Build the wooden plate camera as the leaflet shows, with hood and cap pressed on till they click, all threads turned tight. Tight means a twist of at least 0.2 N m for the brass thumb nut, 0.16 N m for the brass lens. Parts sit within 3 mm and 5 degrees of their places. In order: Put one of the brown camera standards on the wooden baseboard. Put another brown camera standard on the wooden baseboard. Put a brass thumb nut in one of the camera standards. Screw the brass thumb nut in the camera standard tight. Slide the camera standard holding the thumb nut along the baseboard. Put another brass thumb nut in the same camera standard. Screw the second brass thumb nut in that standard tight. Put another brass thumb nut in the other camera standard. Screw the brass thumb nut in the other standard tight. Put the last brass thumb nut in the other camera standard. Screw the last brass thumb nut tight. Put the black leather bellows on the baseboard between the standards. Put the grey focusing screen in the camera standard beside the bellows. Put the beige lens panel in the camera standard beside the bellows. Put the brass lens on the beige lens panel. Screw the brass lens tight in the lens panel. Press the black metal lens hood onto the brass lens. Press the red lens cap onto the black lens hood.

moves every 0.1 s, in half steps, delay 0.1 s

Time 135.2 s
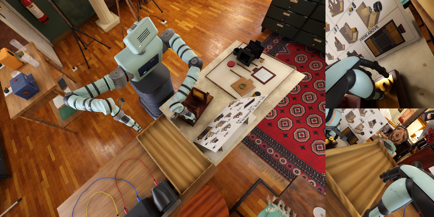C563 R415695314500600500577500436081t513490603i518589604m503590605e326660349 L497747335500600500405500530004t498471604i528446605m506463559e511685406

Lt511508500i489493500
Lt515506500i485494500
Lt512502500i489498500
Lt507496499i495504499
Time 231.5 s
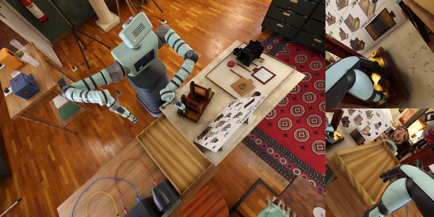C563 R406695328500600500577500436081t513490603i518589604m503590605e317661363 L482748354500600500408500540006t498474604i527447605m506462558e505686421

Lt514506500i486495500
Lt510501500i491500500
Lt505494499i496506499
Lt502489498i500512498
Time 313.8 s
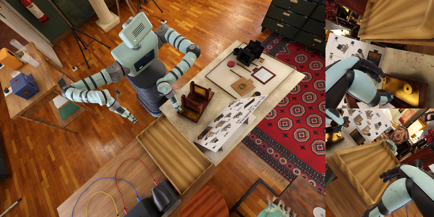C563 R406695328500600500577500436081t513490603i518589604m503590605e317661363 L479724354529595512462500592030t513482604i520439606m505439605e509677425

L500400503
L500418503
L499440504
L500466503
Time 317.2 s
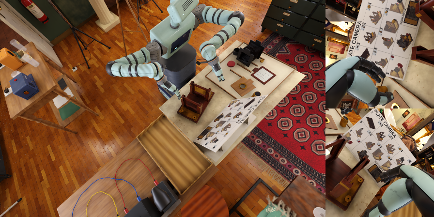C563 R474695362500600500577500436081t513490603i518589604m503590605e385661398 L546702388529595513462499592031t513483604i520439606m505440605e575663460

Lt500524498i495477497m500520463
Lt501519497i495485496m501509470
Lm501502482
Lt500505499i498497499m501500493
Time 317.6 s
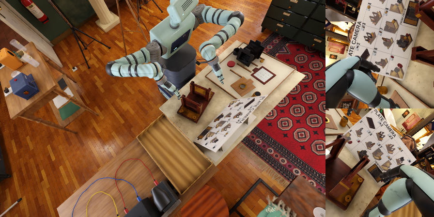C563 R473695362500600500577500436081t513490603i518589604m503590605e385661398 L546702388529595513462499592055t513506604i515414605m505463570e575663460

hold
hold
L522496524499498502500t500498501i500507502
L545496546498494503500t500492502i500512502
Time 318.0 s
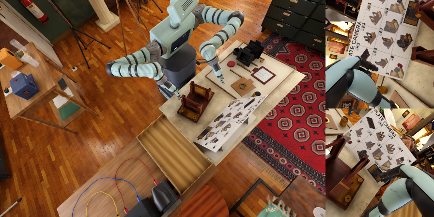C563 R473695362500600500577500436081t513490603i518589604m503590605e385661398 L546702388529595513462499592062t513511603i513410604m505463563e575663460

L564498565498492506500t500487501
L575498576497490508500t500488501i500511500
L578496579497490508500t500490500i500510500
L580498580498490509500t500490500i500510500
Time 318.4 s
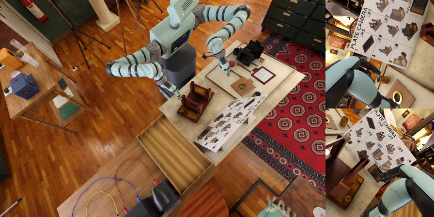C563 R474695362500600500577500436081t513490603i518589604m503590605e385661398 L557702398526596512458500591046t513501605i513422606m506463563e587662474

L580498580498488509500t500490500i500509500
L582496581498488506500t500491500i500504500
L582496581498488506500t500499499i500504499
L580498580497488508500t501485497i502518496m500500498e531520606
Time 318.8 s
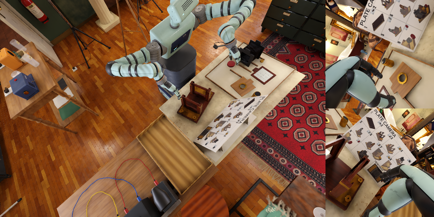C563 R473695362500600500577500436081t513490603i518589604m503590605e384661398 L576702417519598510450501587026t513488605i513435606m506463563e599663495

L580498580497490508500t500499500i500501500m499500500
L582498581498490506500t500490499i500508499m500500499
L580496580498490506500t499504501i498491501m500500501
L578498579497488508500
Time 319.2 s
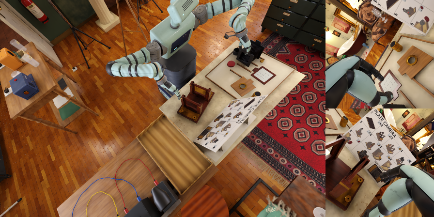C563 R474695362500600500577500436081t513490603i518589604m503590605e385661398 L591702433513599508444500583016t513482604i514443605m505463562e603666520

L580498580495488506500
L578496579496490505500
L578496579496490505500
L578498579495490506500
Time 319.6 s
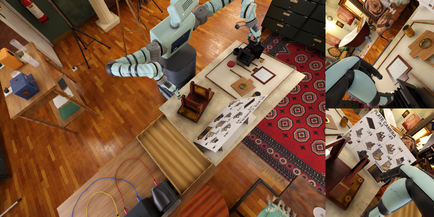C563 R474695362500600500577500436081t513490603i518589604m503590605e385661398 L608703450507600506438500578021t512484605i512437605m505463563e599665543

L578502579495490506500
L577508578496490505500
L570530570495490504500
L557556558495492504500
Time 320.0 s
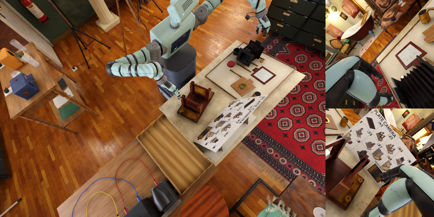C563 R474695363500600500577500436081t513490603i518589604m503590605e385661398 L628704469502600502432500573022t512484605i512436605m505463563e590662557

L536582539499494502500
L517598520500496500500
L505602506
L499596502
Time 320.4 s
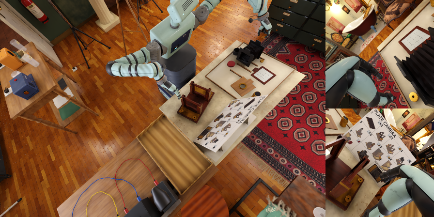C563 R474695363500600500577500436081t513490603i518589604m503590605e385661398 L636718478500600500428500570022t512484605i512436605m505463563e588662560

L497578500
L496556502
L496528502
L497506500
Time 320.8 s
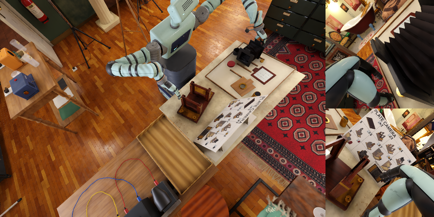C563 R474695362500600500577500436081t513490603i518589604m503590605e385661398 L637739478500600500428500569022t512484605i512436605m505463563e592666557

hold
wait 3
L500496500
hold
L498498499
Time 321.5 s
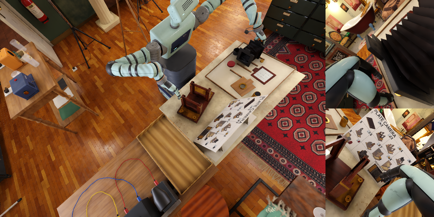C563 R474695363500600500577500436081t513490603i518589604m503590605e385661398 L637740478500600500428500569022t512484605i512436605m505463563e592666557

hold
hold
L496498502500510500500
L496502502498520499500
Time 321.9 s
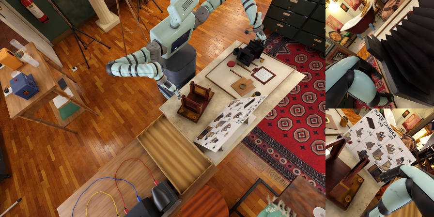C563 R474695362500600500577500436081t513490603i518589604m503590605e385661398 L637741478500600500428500569022t512484605i512436605m505463563e592667557

L494506501500526500500
L494506501500528500500
L494504501500524500500
L496500499498518499500
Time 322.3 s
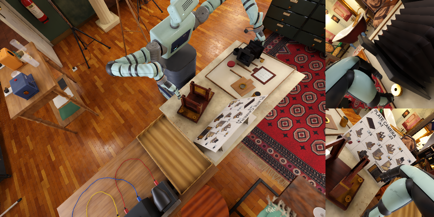C563 R474695363500600500577500436081t513490603i518589604m503590605e385661398 L636742478500600500442500581022t512484605i512436605m505463563e592667557

L497498500498510499500
hold
hold
hold
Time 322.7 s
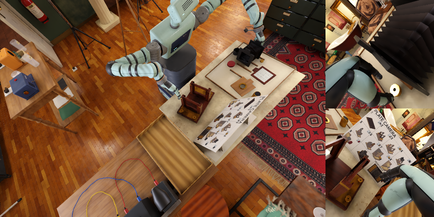C563 R474695363500600500577500436081t513490603i518589604m503590605e385661398 L635743478501600499449501586022t512484605i512436605m505463563e592667557

hold
L496520502502500501500
L496540502
L499544502
L499534502500500500500
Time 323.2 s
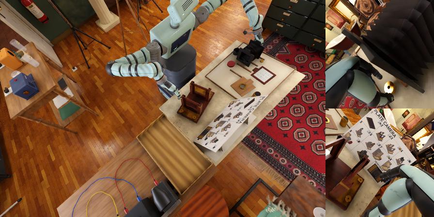C563 R474695363500600500577500436081t513490603i518589604m503590605e385661398 L635747478500600500449500586022t512484605i512436605m505463563e594669556

L499518502
hold
hold
hold
Lt500493500i500504500
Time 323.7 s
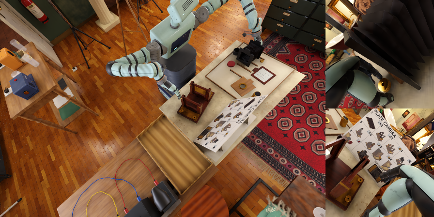C563 R474695363500600500577500436081t513490603i518589604m503590605e385661398 L635753478500600500449500586022t512484605i512436605m505463563e595671555

hold
Li500504500
Lt500495500i500504500
Lt500496500i500504500
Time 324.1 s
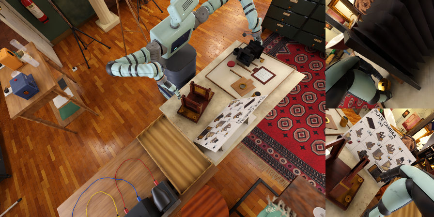C563 R474695363500600500577500436081t513490603i518589604m503590605e385661398 L635753478500600500449500586014t512478605i512440605m505463563e595671555

Lt500496500i500504500
Lt500499500i501500500
Lt501494498i501505499m500500499
Lt501489497i501510498m500500497
L497498500t501487496i501513497
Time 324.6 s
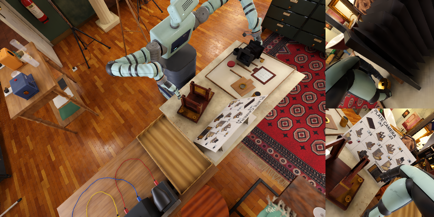C563 R474695363500600500577500436081t513490603i518589604m503590605e385661398 L635753478500600500449500586011t513476605i513442605m505463562e595671555

Lm500500497
Lt501487496i502514496m500500497
hold
Lm500500497
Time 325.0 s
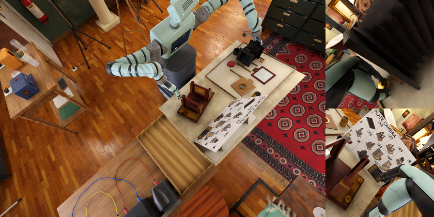C563 R474695363500600500577500436081t513490603i518589604m503590605e385661398 L635753478500600500449500586009t513474604i512443605m505463559e595671555

hold
L499482502
L499452502m500500498
L497424500
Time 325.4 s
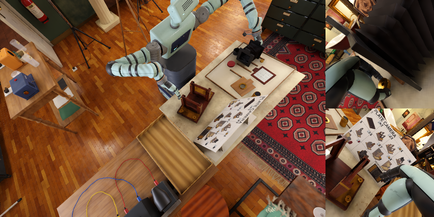C563 R474695362500600500577500436081t513490603i518589604m503590605e385661398 L635750478500600500449500586009t513474604i513443605m505463556e594671555

L497404500
L497392500m500499498
L497388500
L494388495
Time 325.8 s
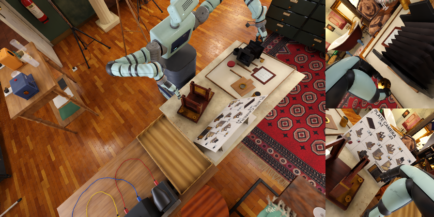C563 R474695363500600500577500436081t513490603i518589604m503590605e385661398 L635729478500600500449500586009t513474604i513443605m506462553e590663559

L484392488
L468408473
L445430454
L428456439500502500500
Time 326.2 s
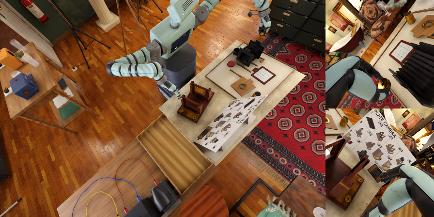C563 R474695363500600500577500436081t513490603i518589604m503590605e385661398 L630708473500600500449500586009t513474604i513443605m506462553e587660561

L420480433
L416492429499502502500e535518454
L416496429499502502500e537516440
L414496431
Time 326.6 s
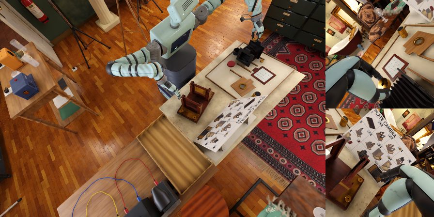C563 R474695362500600500577500436081t513490603i518589604m503590605e385661398 L612704458500600500450500587009t513474604i513443605m506462553e593663554

L414498431500502500500
L416496429499504502500
L416498429
L414498431
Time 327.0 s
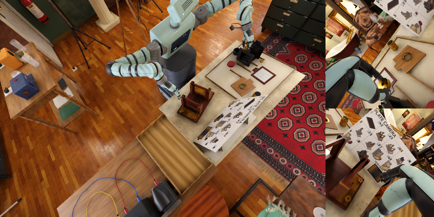C563 R474695362500600500577500436081t513490603i518589604m503590605e385661398 L597704444500600501451499587009t513474604i513443605m505462553e601667537

L416496432498502499500
L416496429e498496386
L416498429499502502500
L416496432
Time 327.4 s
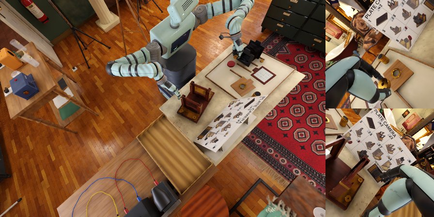C563 R474695362500600500577500436081t513490603i518589604m503590605e385661398 L576704425500600500453500588009t513474604i513443605m506462553e603667513

L418496433500502500500
L416496432498502499500
L417496430497502500500
L417498430
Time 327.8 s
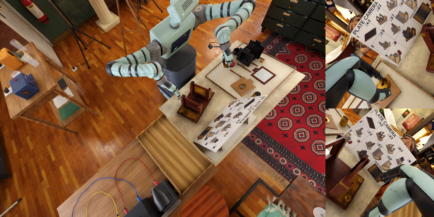C563 R474695362500600500577500436081t513490603i518589604m503590605e385661398 L558704409500600501454499589009t513474604i513443605m506462553e597665490

L418502433499502502500
L422518437
L432544444497502500500
L450570460
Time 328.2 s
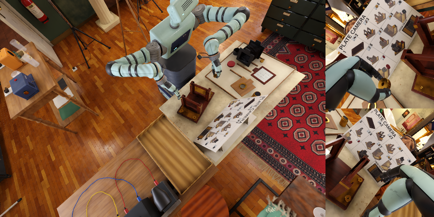C563 R473695362500600500577500436081t513490603i518589604m503590605e385661398 L540708394500600501455499589009t513474604i513443605m506462553e585664470

L473592480497502500500
L490602493
L500602500
L500588503
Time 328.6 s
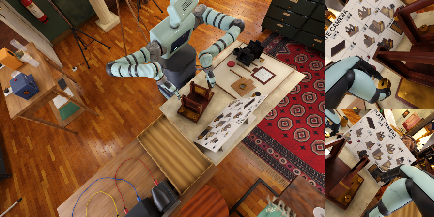C563 R473695362500600500577500436081t513490603i518589604m503590605e385661398 L534725389500600500455500589009t513474604i513443605m506462553e579676461

L502568504
L502542504
L500518503
hold
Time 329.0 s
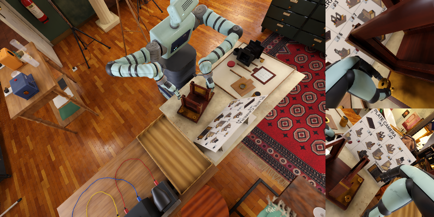C563 R473695362500600500577500436081t513490603i518589604m503590605e385661398 L535742389500600500456500590009t513474604i513443605m505462553e579686461

hold
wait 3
L501496506
hold
L502496504
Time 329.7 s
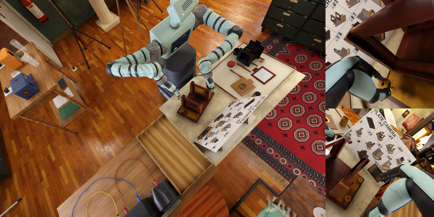C563 R473695362500600500577500436081t513490603i518589604m503590605e385661398 L535742389500600500456500590009t513474604i513443605m506462553e579686461

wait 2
L500498503
L500502503
L500506503
L502506501
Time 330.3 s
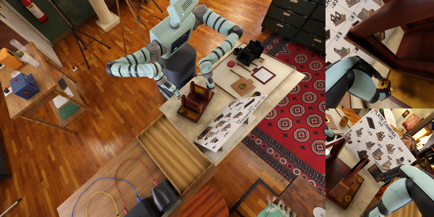C563 R473695362500600500577500436081t513490603i518589604m503590605e385661398 L535742389500600500456500590009t513474604i513443605m506462553e579687461

L502506501
L502508501
L500508503
L500508503
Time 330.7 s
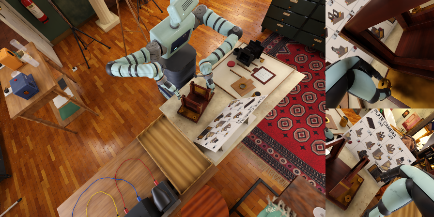C563 R473695362500600500577500436081t513490603i518589604m503590605e385661398 L535745389500600500455500590009t513474604i513443605m506462553e579688461

L500508503
L500506503
L499504502
L498502503
